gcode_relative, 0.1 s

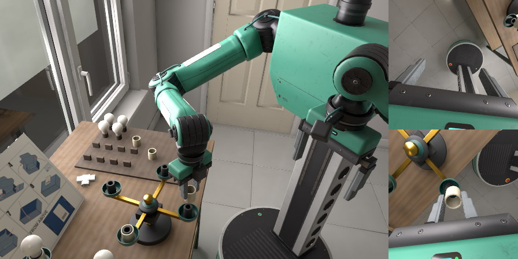R 536 -8 209, -1 0 -100, -99 -16 1, 32. L 411 254 443, 0 0 -100, 0 -100 0, 110. Base. Camera 850 454 840, -45 -66 -60, -84 54 4

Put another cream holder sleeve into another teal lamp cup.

T1 G91 G1 X2.0 Y2.4 Z-4.2 A0.0 B0.0 C0.0 S26.3
